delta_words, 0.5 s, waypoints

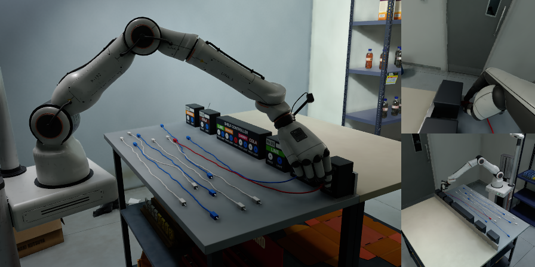R 344 439 965, 37 92 12, 21 4 -98, 0, tips 15 56 176, 22 83 180, 10 64 89, -15 61 80, -31 59 72. Base. Camera 492, -1 28 96, 100 4 0

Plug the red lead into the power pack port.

R right 8 down 2 away 6 tipaway 0t508519494i504476492m500500500r500500500l501500500 B500500500
